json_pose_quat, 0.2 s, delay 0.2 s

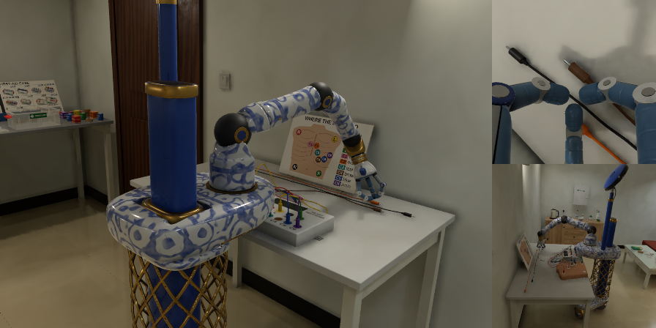R 645 -187 43, 0 -51 -86, 2 86 -51, 12, tips 0 -14 132, 12 7 133, -12 7 133. Base. Camera -813 -894 614, 69 66 -28, 70 -72 3
{"arm": {"position": [0.645, -0.187, 0.043], "rotation": [0.001, 0.010, 0.965, -0.262], "gripper": 0.012, "thumb": [0.000, -0.014, 0.132], "index": [0.012, 0.007, 0.133], "middle": [-0.012, 0.007, 0.133]}, "base": [0.000, 0.000, 0.000]}

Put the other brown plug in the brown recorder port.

{"arm": {"position": [0.638, -0.209, 0.017], "rotation": [-0.004, 0.024, 0.965, -0.263], "index": [0.012, 0.007, 0.132], "middle": [-0.012, 0.007, 0.132]}}
